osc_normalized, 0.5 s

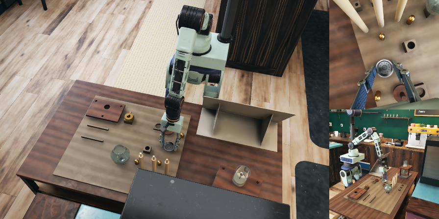R 532 -31 840, 21 -2 -98, -5 -100 1, 57. Base. Camera 1271 115 2060, -61 -14 -78, -25 97 1

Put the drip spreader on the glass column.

[0.077, 0.152, 0.294, 0.001, -0.001, 0.007, 0.31, 0.000, 0.000, 0.000]
